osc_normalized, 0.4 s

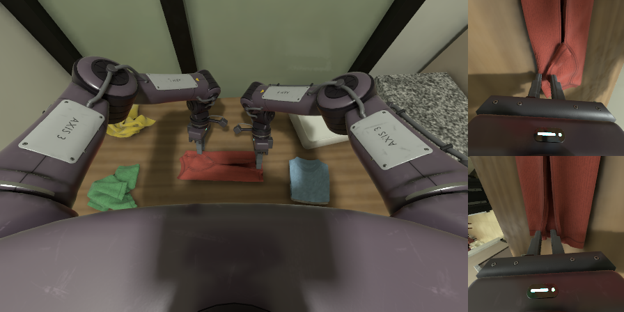R 417 -97 31, -55 0 -83, 83 -1 -55, 18. L 478 136 40, -36 9 -93, -90 22 37, 18. Base. Head 0 64. Camera 120 0 722, 43 0 -90, 0 -100 0

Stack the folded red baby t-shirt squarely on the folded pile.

[0.029, 0.000, 0.082, -0.002, -0.211, 0.004, -0.18, 0.001, 0.023, 0.093, -0.025, -0.145, 0.076, -0.07, 0.000, 0.000, 0.000, 0.000, 0.000]
